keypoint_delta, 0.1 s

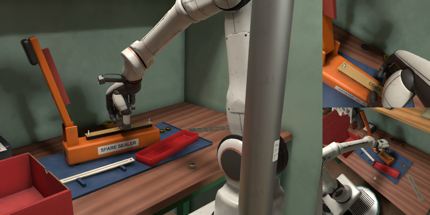R -155 404 1061, 0 100 0, -49 0 87, 28, tips 24 32 155, 23 101 157, 8 61 105, -14 57 94, -30 55 84. Camera 507, 0 30 95, 100 1 0

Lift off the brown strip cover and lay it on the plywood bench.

R500507501496499507504499493t500506499i500496499m501500499r500501499l500500499
